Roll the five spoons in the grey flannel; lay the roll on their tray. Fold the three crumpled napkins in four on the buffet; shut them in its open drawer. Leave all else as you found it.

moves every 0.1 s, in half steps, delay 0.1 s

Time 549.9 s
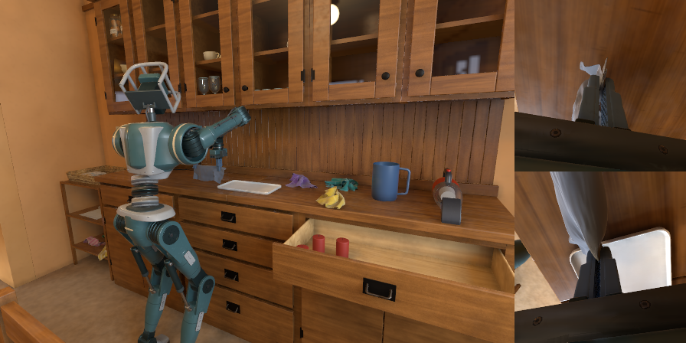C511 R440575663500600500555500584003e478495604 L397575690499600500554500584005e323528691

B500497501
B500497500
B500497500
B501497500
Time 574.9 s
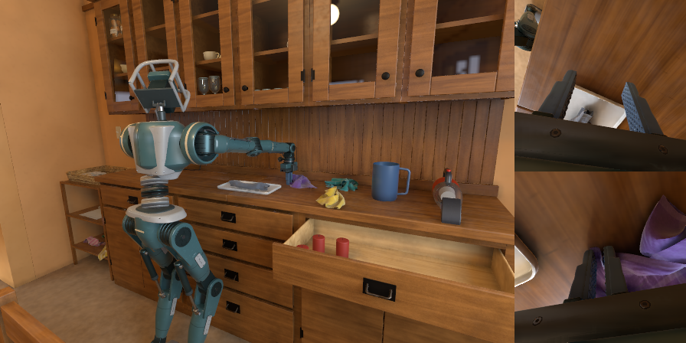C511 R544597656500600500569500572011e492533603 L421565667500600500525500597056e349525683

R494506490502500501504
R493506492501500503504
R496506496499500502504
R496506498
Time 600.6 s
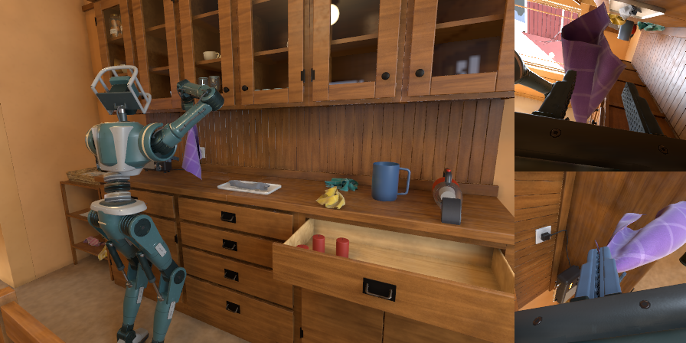C511 R408499665508583555512554417002e448474578 L365560692582509444556500583056e253562688

R490500506500496500500e495494502 L489500508503500508500
R482500513500492500500e493492510 L479498514506498514500
R477500520500488500500e493492519 L470498519510498521500
R470500525500484500500 L462498526513500527500
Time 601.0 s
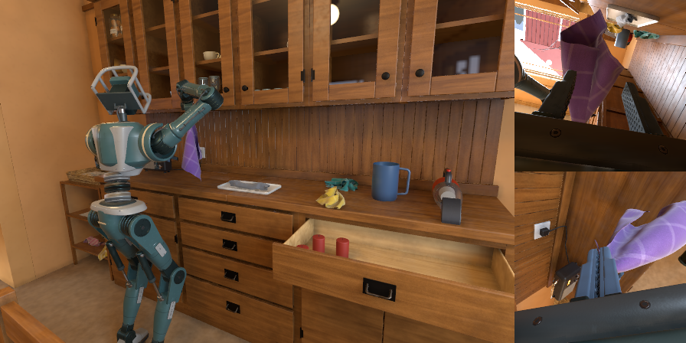C511 R405500667505583555516554417002e447474579 L362560694582517445556501583056e251559689

R465500529502482501500 L458498530513498531500
R464500531502482501500 L455498531513498531500
R465500529500484500500 L456496529513498531500e484454510
R466502528500484500500 L464498527514498530500e490458511
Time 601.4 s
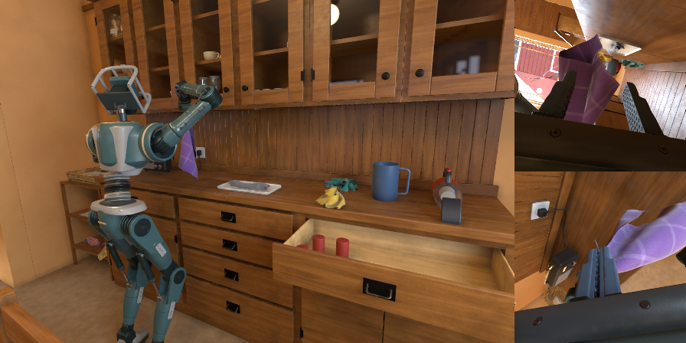C511 R398500673498583556526554420002e446472585 L352559700576540449554505584056e247549691

R467506526500486500500 L470500523513498527500
R468508524500486500500 L477502520512496526500
R466506523500486500500 L478500518512496526500
R466508523500486500500 L478500518512496526500
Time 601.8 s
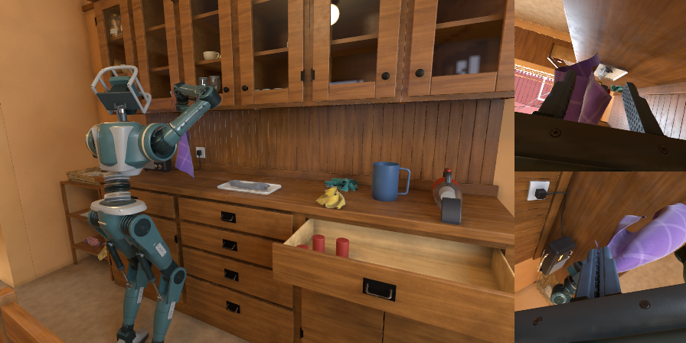C511 R391501679492583555535554423002e443472592 L346559705567560455551508586056e245542693

R466508523502488501500 L478500518512496526500
R468508524502486501500 L476500517512496526500
R469508522500486500500 L478500518510496525500
R473508518500488500500 L480500517509496522500
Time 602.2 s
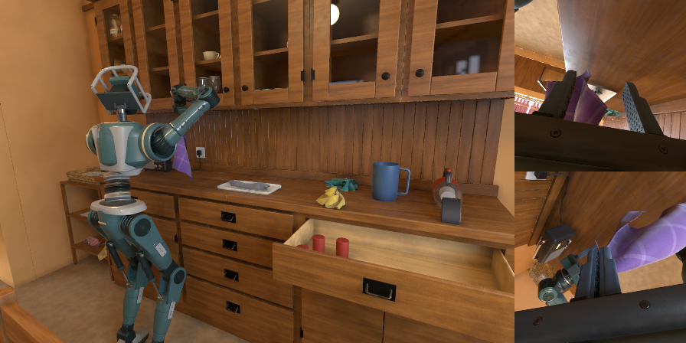C511 R383503684487583554542554428002e441472599 L341559709555575463546510588056e246538695

R481510515500492500500 L484502514508498520500
R494514508 L488502510509498518500
R505520503 L492502507508496515500
R510524498 L496502504508496515500
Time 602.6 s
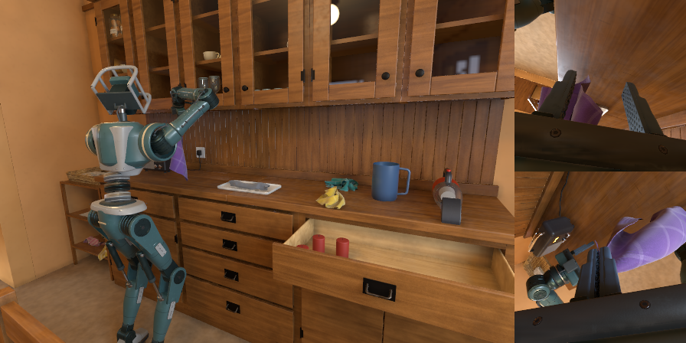C511 R380505686484583553546554430002e439473603 L338560712544584469543510590056e249535697

R510526498 L496502504508496515500
R512526499 L497502505506496514500
R513524497 L498502504505496512500
R514524494e513508488 L503504499506496510500
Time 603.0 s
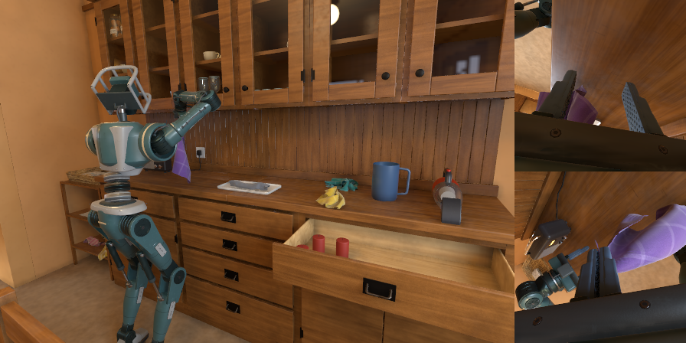C511 R383511686484583554546554430002e442475602 L337560713535590475538510592056e251534699

R517526493e513508487 L506504496504496509500
R517526493e515510488 L508502497503496508500
R517526493e514514489 L507504499504496506500
R517526493e514514489 L506504496504498506500
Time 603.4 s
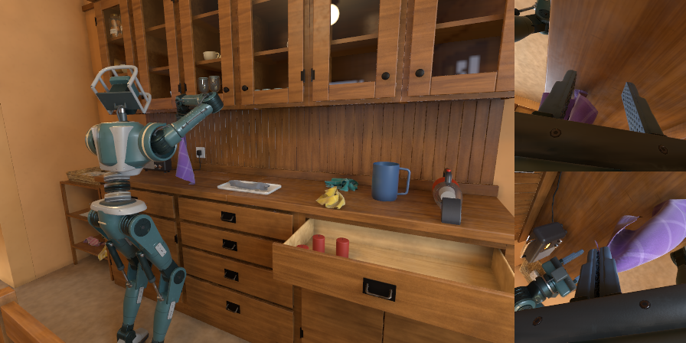C511 R386516685484583554546554430002e445477600 L338561713530593479535509593056e254534700

R517524493e514514489 L506504496503498508500
R517524493e514512489 L508504497504496509500
R517526493e513512488 L509504496505496507500
R517526493 L510504494504498506500
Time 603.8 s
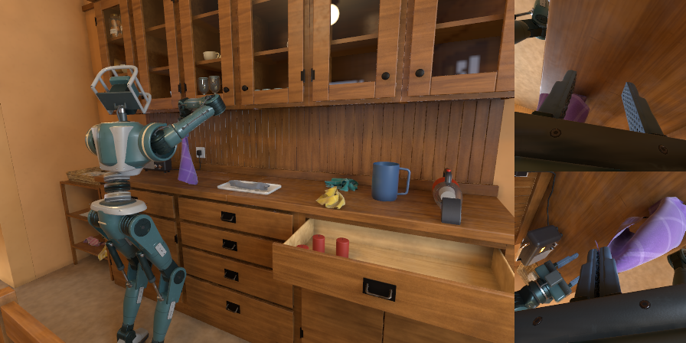C511 R390522683484583553546554430002e448480598 L340562712525595483532508594056e257533702

R515526492 L511504492504498506500
R515524492 L513504493504498506500
R517524493 L514504494504498506500
R517526493 L513502493503498508500
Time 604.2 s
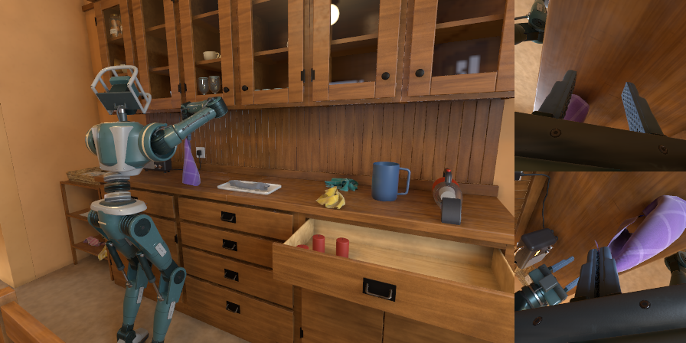C511 R393527681484583554546554430002e451483595 L342563711521597486531507595056e261533703

R517526493 L513502493503498508500
R519526489 L513504493504496506500
R518526487 L515504492504498504500
R518526487 L515504492504498504500
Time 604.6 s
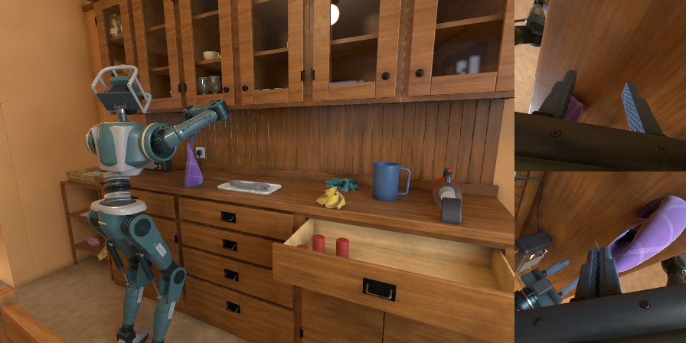C511 R397533679484583553546554430002e453487592 L345563709516598489528506596056e265533705

R520526488 L515504492504498506500
R520528488 L515504492504498506500
R520528488 L515504492502498505500
R521528486 L513504491502498505500
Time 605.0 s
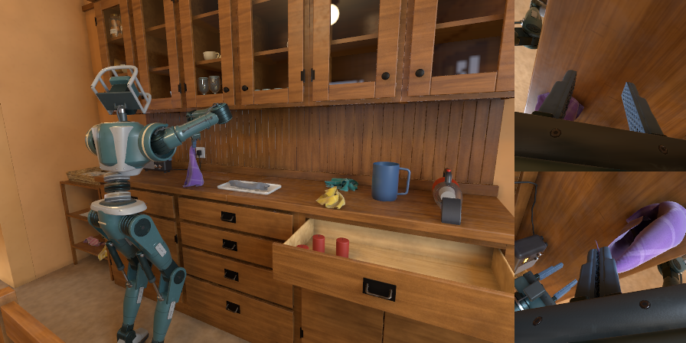C511 R401539677484583553546554430002e456491589 L348564707512599492527505596056e270533706

R520526488 L515504492504498506500
R518526487 L515504492504498504500
R519526485 L513504491504498504500e518490505
R521526486 L512506490504500506500e518486505
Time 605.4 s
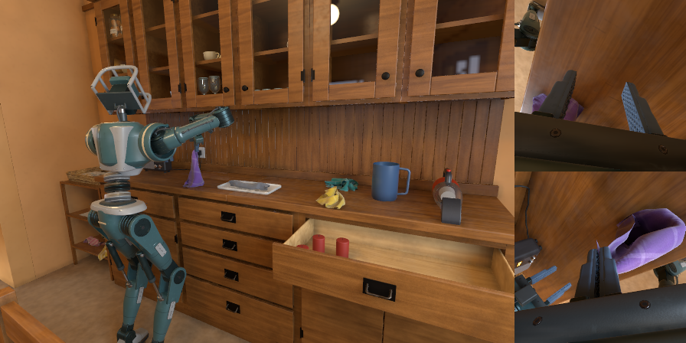C511 R405545674484583553546554430002e459495584 L352565705508600494525503597056e275533707

R521526486 L513504491504500506500e518486505
R519526485 L513504491504500504500e516488504
R519526485 L513506491504500506500e521488504
R520524488 L513504493504500506500e521488504
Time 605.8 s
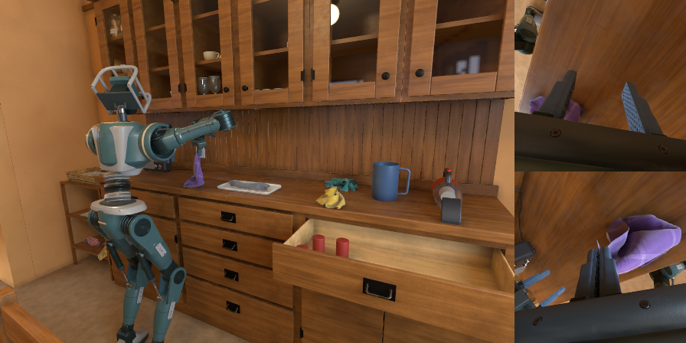C511 R410551670484583553546554430002e461499580 L354566703504600498525501597056e279530708

R520524488 L511504492503500504500
R514520489 L508504493503500504500
R508512493 L506502496e511490501
Le502490501
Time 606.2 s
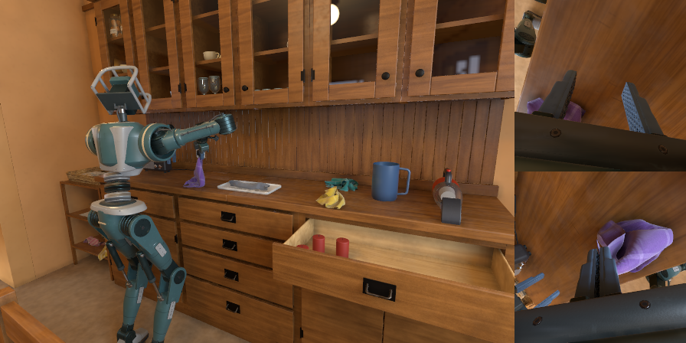C511 R413555668484583553546554430002e462503575 L356567702500600500525500597056e283528708

hold
R500500500
L500498500
hold
hold
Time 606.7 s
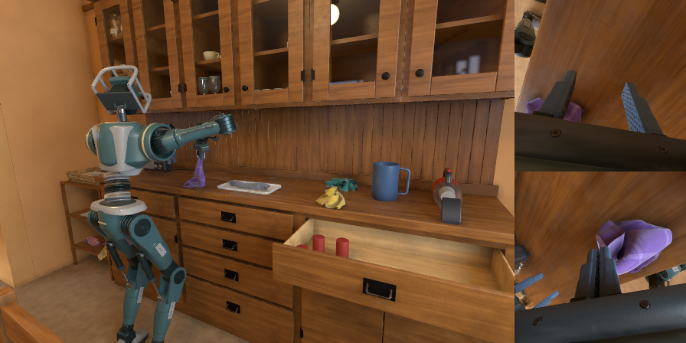C511 R414556668484583553546554430002e462503575 L357567702500600500525500597056e283527708

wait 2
L504502496500502500514
L510504489500504500500
L518508482500504500500
L526510475500506500500
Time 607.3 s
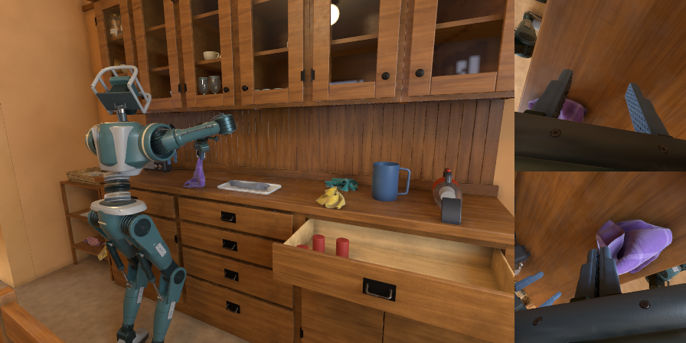C511 R414556668484583553546554430002e462503575 L358567700500600500526500596069e284527708

L537512467500508500500
L545516460500510500500
L551518452500512500500
L556520447500514500500
